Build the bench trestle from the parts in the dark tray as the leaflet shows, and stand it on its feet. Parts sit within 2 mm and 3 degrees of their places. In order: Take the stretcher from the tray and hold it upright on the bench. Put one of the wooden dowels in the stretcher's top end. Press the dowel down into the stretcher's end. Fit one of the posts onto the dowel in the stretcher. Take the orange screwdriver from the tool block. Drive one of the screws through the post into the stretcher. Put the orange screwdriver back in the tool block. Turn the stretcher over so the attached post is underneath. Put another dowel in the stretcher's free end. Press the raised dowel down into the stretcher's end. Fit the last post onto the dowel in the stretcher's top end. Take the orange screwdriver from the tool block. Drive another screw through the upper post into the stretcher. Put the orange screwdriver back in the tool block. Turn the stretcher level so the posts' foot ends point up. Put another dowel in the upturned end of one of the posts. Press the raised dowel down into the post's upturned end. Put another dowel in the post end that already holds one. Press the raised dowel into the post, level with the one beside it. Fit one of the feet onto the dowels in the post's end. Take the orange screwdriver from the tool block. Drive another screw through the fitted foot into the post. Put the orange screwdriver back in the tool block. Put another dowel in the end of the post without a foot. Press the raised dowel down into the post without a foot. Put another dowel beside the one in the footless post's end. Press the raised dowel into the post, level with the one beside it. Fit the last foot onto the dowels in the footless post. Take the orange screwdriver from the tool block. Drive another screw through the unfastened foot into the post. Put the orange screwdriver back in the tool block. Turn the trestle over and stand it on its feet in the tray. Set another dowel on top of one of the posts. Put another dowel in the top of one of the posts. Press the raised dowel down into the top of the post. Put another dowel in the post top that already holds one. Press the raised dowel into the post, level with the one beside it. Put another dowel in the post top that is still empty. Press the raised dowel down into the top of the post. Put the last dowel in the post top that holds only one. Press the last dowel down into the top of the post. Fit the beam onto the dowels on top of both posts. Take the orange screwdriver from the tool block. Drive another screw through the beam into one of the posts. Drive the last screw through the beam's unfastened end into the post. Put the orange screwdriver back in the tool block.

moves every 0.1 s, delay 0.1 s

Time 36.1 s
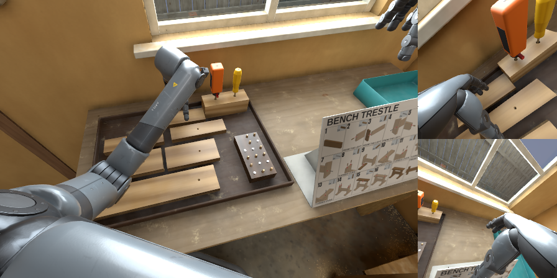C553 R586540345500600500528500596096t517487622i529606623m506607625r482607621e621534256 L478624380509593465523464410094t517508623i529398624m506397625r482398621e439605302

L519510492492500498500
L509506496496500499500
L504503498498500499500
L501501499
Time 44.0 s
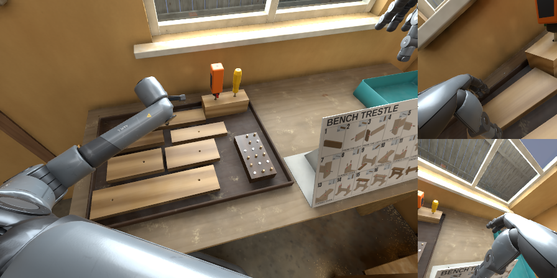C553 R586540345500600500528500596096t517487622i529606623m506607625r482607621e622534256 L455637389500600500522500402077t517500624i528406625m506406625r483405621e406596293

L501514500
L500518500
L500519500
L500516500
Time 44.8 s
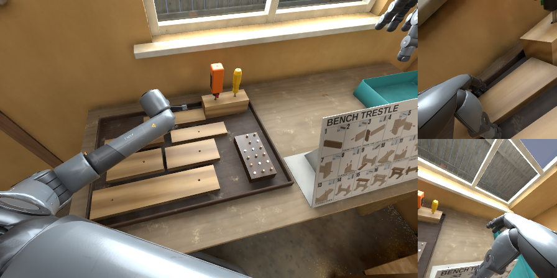C553 R586540345500600500528500596096t517487622i529606623m506607625r482607621e622534256 L455647389500600500522500402077t517500624i528406625m506406625r483405621e408598291

hold
Lt500498500i500501500m500503500r500503500
Lt500496500i500504500m500505500r500505500
Lm500505500r500505500
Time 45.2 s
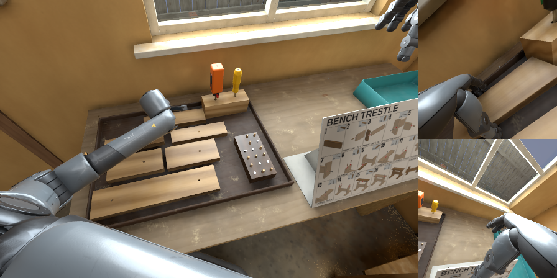C553 R586540345500600500528500596096t517487622i529606623m506607625r482607621e622534256 L455647389500600501522501402075t517499624i528407625m506407625r483407621e408599291

Lt500496500i500504500m500505500r500505500
Lt500496500i500504500m500505500r500505500
Lm500501500r500505500
Lt500501500i500504500m500499500r500499500
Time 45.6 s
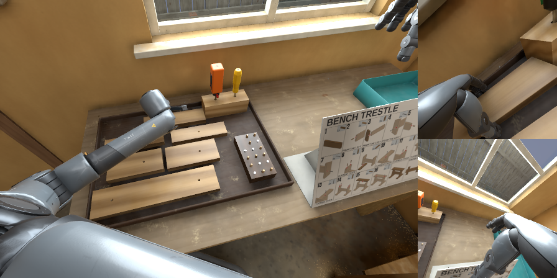C553 R586540345500600500528500596096t517487622i529606623m506607625r482607621e622534256 L455647389500600501522501402068t517496624i527411625m506412625r484412621e408599291

Lt500491500m500503500r500501500
Lt501472497i499513499m500508499r500504500
Lt503454491i498523498m500514498r500506500
Lt504451489i498526497m500515498r501508500
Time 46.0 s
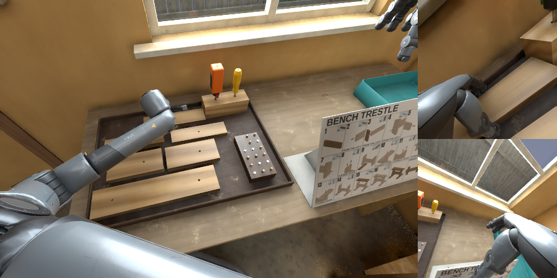C553 R586540345500600500528500596096t517487622i529606623m506607625r482607621e622534256 L455647389500600500522500402064t516494624i527413625m506412624r484412621e408599291

Lt505451487i498529496m500518497
hold
Lt505451486
hold
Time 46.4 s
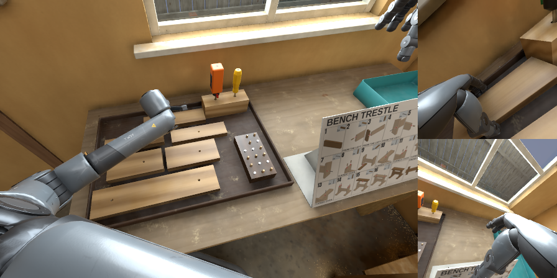C553 R586540345500600500528500596096t517487622i529606623m506607625r482607621e622534256 L455647389500600500522500402063t516493624i527414625m506413624r484413621e408599291

hold
hold
hold
L500497500
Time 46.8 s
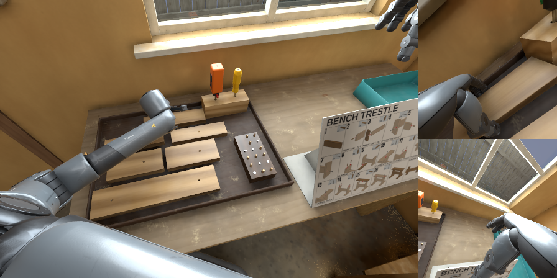C553 R586540345500600500528500596096t517487622i529606623m506607625r482607621e622534256 L455647389500600501522501402063t516493624i527414625m506413624r484413621e408599291

L500494500
L500488500
L500481500
L500474499
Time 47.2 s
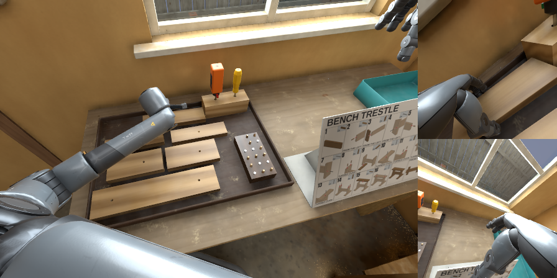C553 R586540345500600499528500596096t517487622i529606623m506607625r482607621e622534256 L455644389500600500522500402063t516493624i527414625m506413624r484413621e408598291

L500469499
L500462500e493489508
L501460499499501498500
L506469494499502492500
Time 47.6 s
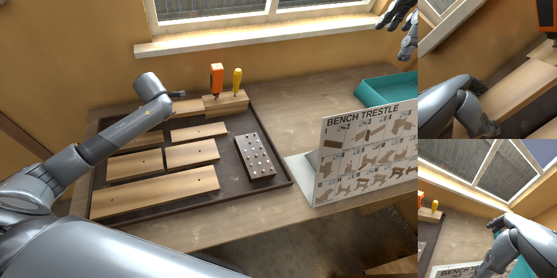C553 R586540345500600500528500596096t517487622i529606623m506607625r482607621e622534256 L455632389500600501522501402063t516493624i527414625m506413624r484413621e406595293

L511480487499504486500
L516483481498507480500
L519481479497508476500
L522480479497508474500
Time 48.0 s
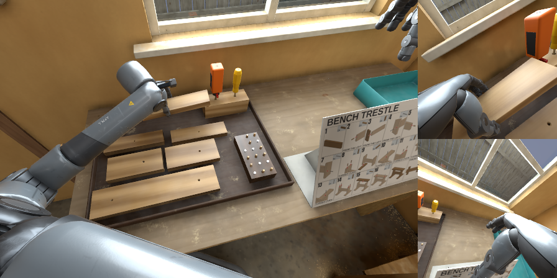C553 R586540345500600499528500596096t517487622i529606623m506607625r482607621e621534256 L460622384519598498515495401063t516493624i527414625m506413624r484413621e402594290

L523481480498508473500
L525483481498508473500
L526484483497508474500
L528484485497508474500
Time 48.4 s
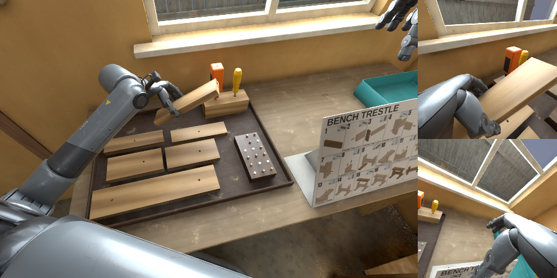C553 R586540345500600500528500596096t517487622i529606623m506607625r482607621e622534256 L472614375554584490499489401063t516493624i527414625m506413624r484413621e402599281

L530485487497508473500
L531486491497508473500
L532486493497508474500
L533485495498508474500
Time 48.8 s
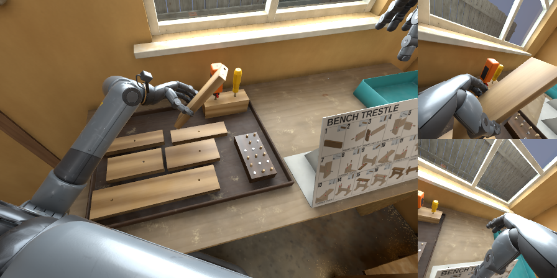C553 R586540345500600500528500596096t517487622i529606623m506607625r482607621e622534256 L487606369582552477481488403063t516493624i527414625m506413624r484413621e408605277

L534486497498508474500
L535486499497508474500
L534486500497508475500
L526489500498506480500
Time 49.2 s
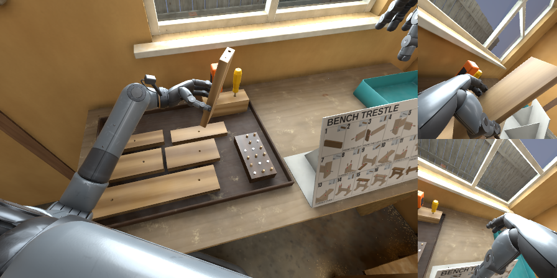C553 R586540345500600500528500596096t517487622i529606623m506607625r482607621e622534256 L502598368592517465465495406063t516493624i527414625m506413624r484413621e419611279

L517493499499503487500
L508496499499502494500
L503498499499501497500
hold
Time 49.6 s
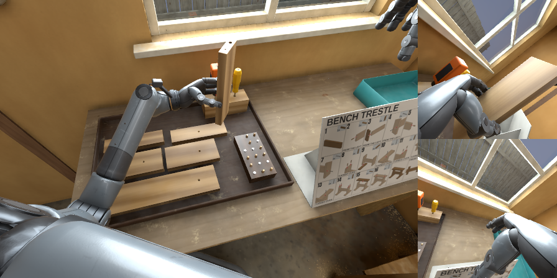C553 R586540345500600500528500596096t517487622i529606623m506607625r482607621e621534256 L509595367592501460460500408063t516493624i527414625m506413624r484413621e428614280

L500499500
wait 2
Lt506451486
hold
L500497499
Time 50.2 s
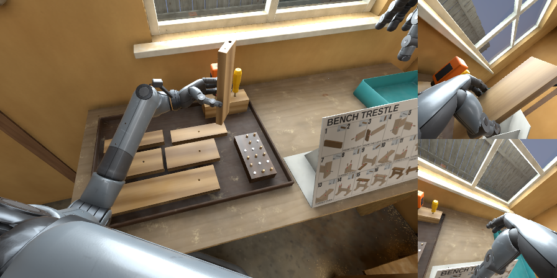C553 R586540345500600500528500596096t517487622i529606623m506607625r482607621e622534256 L509595368592500460460500408063t516493624i527414625m506413624r484413621e428614281

L500483499
L500467499
L500459499
L500461499
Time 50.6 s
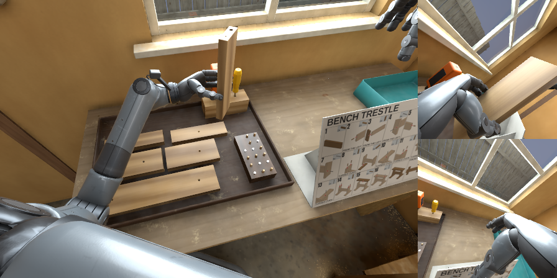C553 R586540345500600500528500596096t517487622i529606623m506607625r482607621e622534256 L509586367592500460460500408063t517493623i527414625m506413624r484413621e427613282

L500475500
L500491500
hold
hold
